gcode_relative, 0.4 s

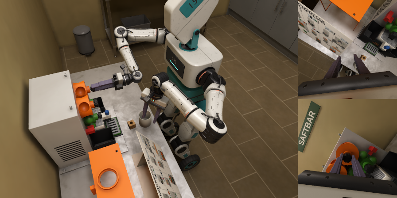R 602 -88 364, 100 -4 0, -1 -36 -93, 33. L 384 201 321, 20 0 -98, 62 -77 12, 52. Base. Camera 641 778 1190, -26 -60 -75, -92 40 0

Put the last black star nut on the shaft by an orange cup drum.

T1 G91 G1 X0.8 Y-0.3 Z0.3 A42.9 B-1.5 C-0.3 S23.5
